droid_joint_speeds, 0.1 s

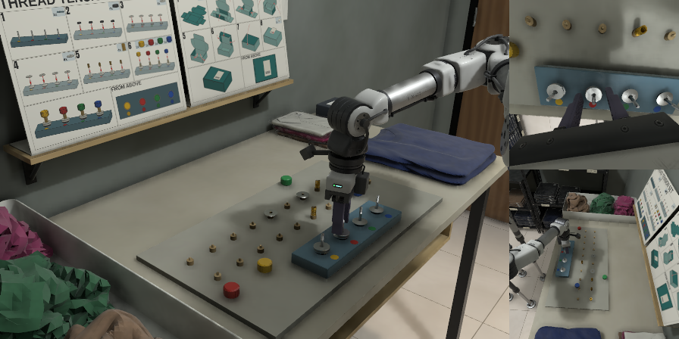R joints 57 97 -99 138 -93 78 -127, 559 60 71, 1 0 -100, 46 -89 0, 41. Torso joints 649. Base. Camera -42 793 597, 70 -59 -40, -64 -77 0

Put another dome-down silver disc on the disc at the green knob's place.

[-0.24, -0.01, 0.04, -0.54, 0.12, 0.02, -0.09, 0.58, 0.000, 0.000, 0.000, 0.00]
